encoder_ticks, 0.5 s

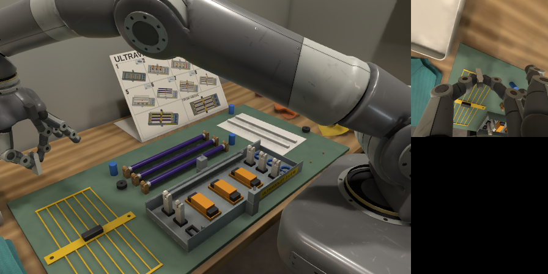R joints -38 61 -26 50 -6 87 66, 723 315 136, 3 -7 -100, 30 -95 7, 5, tips 0 -15 175, 30 104 172, 0 13 177, -30 104 172. Torso joints 800. Base. Camera -7 495 565, 59 -63 -50, -72 -69 1
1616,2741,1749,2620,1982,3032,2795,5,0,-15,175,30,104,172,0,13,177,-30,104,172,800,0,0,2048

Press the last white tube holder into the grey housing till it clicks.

1597,2522,1833,2989,1963,2789,2484,0,0,12,160,30,99,175,0,-28,151,-30,99,175,800,0,0,2048
